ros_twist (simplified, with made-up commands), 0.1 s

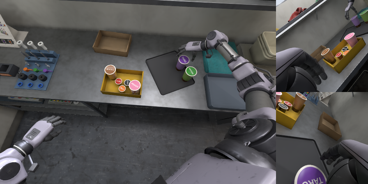R 441 -625 985, 6 3 -100, 87 49 7, 95, tips 15 -8 124, 26 102 125, 5 103 126, -16 102 122, -39 98 105. L 467 240 1079, 15 -26 -95, -48 83 -30, 30, tips 15 -24 124, 22 -70 126, 5 -69 126, -13 -70 121, -33 -70 109. Base. Head -36 69. Camera 205 -33 1685, 29 -21 -93, -59 -81 0

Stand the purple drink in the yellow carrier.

right_twist: {linear: {x: -0.001, y: 0.003, z: -0.095}, angular: {x: 0.00, y: 0.00, z: 0.00}}
right_gripper: {position: 0.085}
right_thumb: {thumb_x: 0.001, thumb_y: 0.010, thumb_z: 0.011}
right_index: {index_x: 0.000, index_y: 0.000, index_z: 0.000}
right_middle: {middle_x: 0.000, middle_y: 0.000, middle_z: 0.000}
right_ring: {ring_x: 0.010, ring_y: -0.014, ring_z: 0.000}
right_little: {little_x: 0.000, little_y: 0.000, little_z: 0.000}
left_twist: {linear: {x: 0.000, y: 0.000, z: 0.000}, angular: {x: 0.00, y: 0.00, z: 0.00}}
left_gripper: {position: 0.030}
left_thumb: {thumb_x: 0.000, thumb_y: 0.000, thumb_z: 0.000}
left_index: {index_x: 0.000, index_y: 0.000, index_z: 0.000}
left_middle: {middle_x: 0.000, middle_y: 0.000, middle_z: 0.000}
left_ring: {ring_x: 0.000, ring_y: 0.000, ring_z: 0.000}
left_little: {little_x: 0.000, little_y: 0.000, little_z: 0.000}
cmd_vel: {linear: {x: 0.000, y: 0.000}, angular: {z: 0.00}}
head: {pan: 0.00, tilt: 0.00}
